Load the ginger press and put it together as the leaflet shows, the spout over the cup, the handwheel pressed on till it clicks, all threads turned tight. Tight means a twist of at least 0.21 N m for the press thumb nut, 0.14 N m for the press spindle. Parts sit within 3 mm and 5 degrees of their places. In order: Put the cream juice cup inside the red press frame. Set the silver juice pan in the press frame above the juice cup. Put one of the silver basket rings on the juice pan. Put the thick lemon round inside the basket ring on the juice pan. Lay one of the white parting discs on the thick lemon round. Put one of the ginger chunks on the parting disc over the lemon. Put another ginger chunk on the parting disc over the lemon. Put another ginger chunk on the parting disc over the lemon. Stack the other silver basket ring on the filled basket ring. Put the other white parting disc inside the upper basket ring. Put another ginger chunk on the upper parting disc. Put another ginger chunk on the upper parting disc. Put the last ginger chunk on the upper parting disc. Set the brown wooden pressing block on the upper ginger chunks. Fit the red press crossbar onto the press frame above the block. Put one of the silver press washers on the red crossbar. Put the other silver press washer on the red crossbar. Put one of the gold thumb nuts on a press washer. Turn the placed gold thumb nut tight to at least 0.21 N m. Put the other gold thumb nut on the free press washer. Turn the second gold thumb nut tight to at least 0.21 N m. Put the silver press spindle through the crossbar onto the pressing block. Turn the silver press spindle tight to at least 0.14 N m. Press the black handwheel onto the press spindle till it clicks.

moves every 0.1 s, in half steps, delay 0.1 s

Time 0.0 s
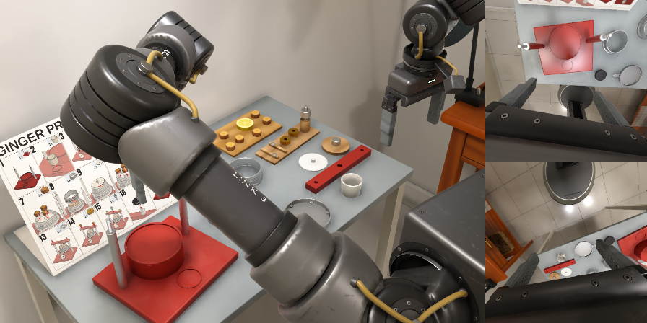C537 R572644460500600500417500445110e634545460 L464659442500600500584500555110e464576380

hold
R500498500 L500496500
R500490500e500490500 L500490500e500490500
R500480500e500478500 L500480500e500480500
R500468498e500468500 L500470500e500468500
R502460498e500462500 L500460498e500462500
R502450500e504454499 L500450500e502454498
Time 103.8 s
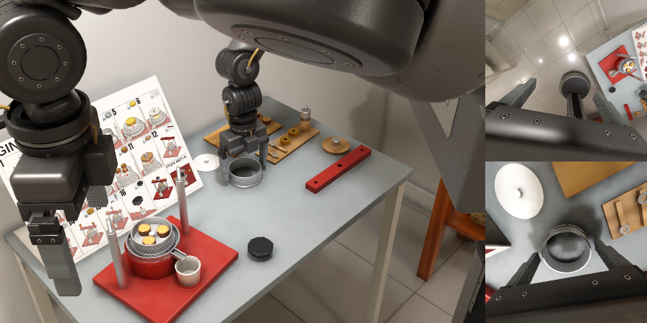C537 R496720530500600500584500555105e524601554 L457598349500600500502500600110e508516314

R500500500
hold
R500498500500500502472
hold
hold
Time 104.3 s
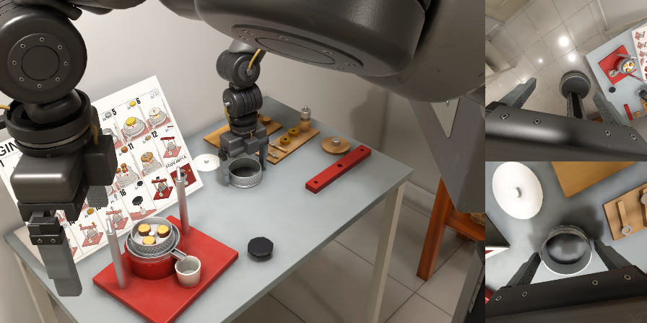C537 R496721530500600500584500555096e524602554 L458598349500600500502500600110e508516314

hold
hold
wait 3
R500482500
R500460500e498472512
R500432500500498500500
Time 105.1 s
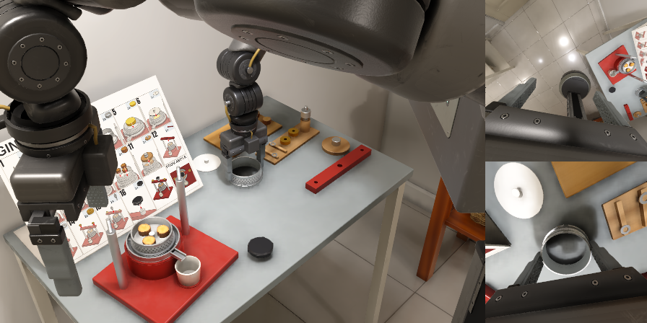C537 R495719530499600500584501555085e524601555 L457598349500600500502500600110e508516314

R500412500500496498500
R493398495500494498500
R482394489500492500500
R459404477500490500500
R439420465500490498500
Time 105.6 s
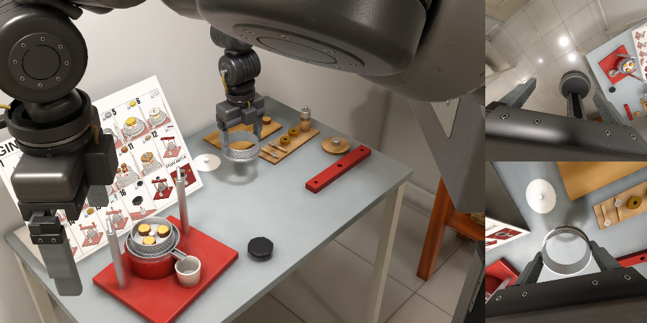C537 R493697528499600500581501558085e527588561 L458598349500600500502500600110e508516315

R417444453500490498500e433472454
R405466447500492498500
R400484444500492500500
R400492442502492500500
R400494442502490502500
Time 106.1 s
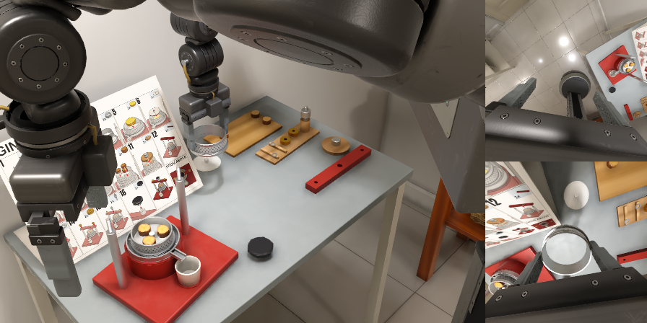C537 R472687517501600500577500564085e513582551 L457599349500600500502500600110e508516315

R400494442500490502500
R400494444500492502500
R402496443500492500500
R406496435502490502500
R415496427502490502500
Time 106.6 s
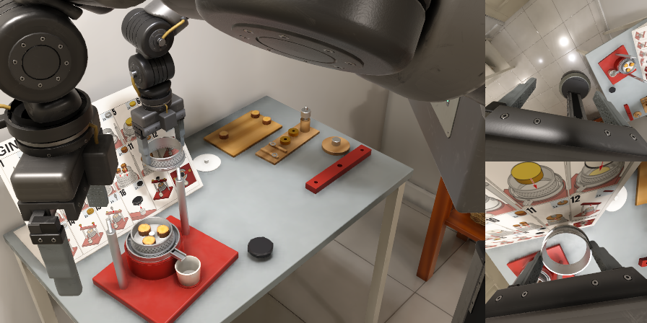C537 R448686503501600500571500570085e496584529 L458598349500600500502500600110e508516315

R438498412502492502500
R463500398500492500500
R494504391500490500500e481504420
R518506392500490500500e489500445
R538508395500492500500e494500464
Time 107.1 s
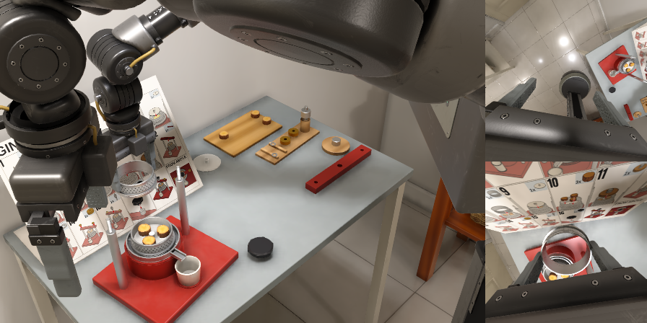C537 R437686480500600500566500575085e487587502 L457598349500600500502500600110e508516315

R546510396500492500500
R544516410500492500500
R535522425498494500500
R523524451498496500500
R513524474
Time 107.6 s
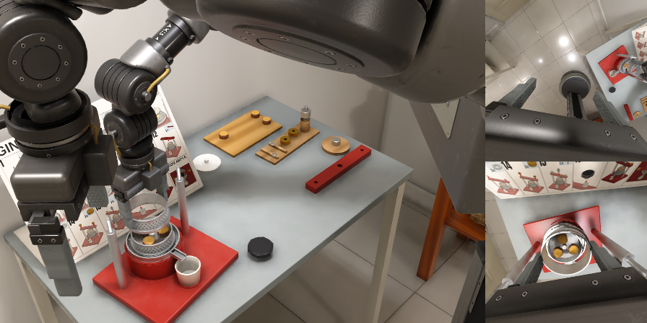C537 R447690458500600500561500579085e486589493 L458598349500600500502500600110e508516315

R506516491
hold
R500500502
hold
hold
hold
